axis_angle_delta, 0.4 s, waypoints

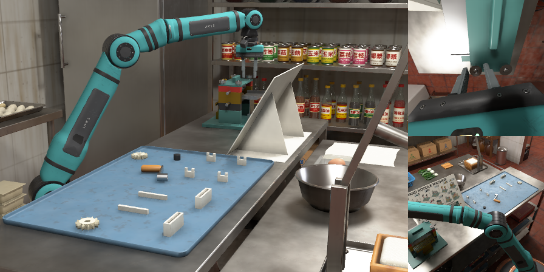R 587 646 190, 1 0 -100, -95 -32 -1, 34. Base. Camera 1422 -1436 495, -43 87 -25, 89 45 0

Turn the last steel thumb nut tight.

position: 0.1 0.0 0.0; rotation: -0.01 0.01 1.00 61.0
base: 0.0 0.0 0.0
